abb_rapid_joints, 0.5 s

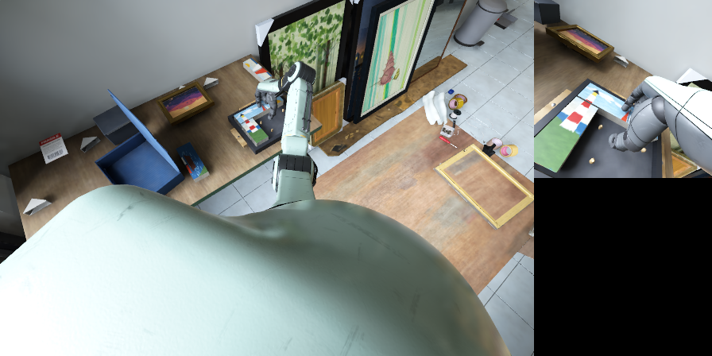R joints -28 40 59 31 -77 -41, 618 432 58, -15 5 -99, 32 95 0, 38, tips 20 16 149, 20 93 150, 8 53 90, -13 48 80. Torso joints 686. Base. Camera 75 32 799, 36 25 -90, 58 -81 0
MoveAbsJ [-28.3,39.6,58.9,31.3,-76.7,-41.2], vmax, fine, tool0;
g_MoveTo 38.1;
Set_thumb [19.8,15.8,148.7];
Set_index [19.8,93.4,150.1];
Set_middle [8.0,52.6,89.5];
Set_ring [-13.3,48.3,79.8];
Set_torso [686.0];
Set_base [0.0,0.0,0.0];

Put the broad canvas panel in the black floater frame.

MoveAbsJ [-31.7,34.3,76.2,29.0,-85.3,-45.3], vmax, fine, tool0;
g_MoveTo 70.1;
Set_thumb [19.5,-5.0,148.8];
Set_index [19.7,118.9,150.1];
Set_middle [8.1,52.2,89.0];
Set_ring [-13.3,48.1,79.2];
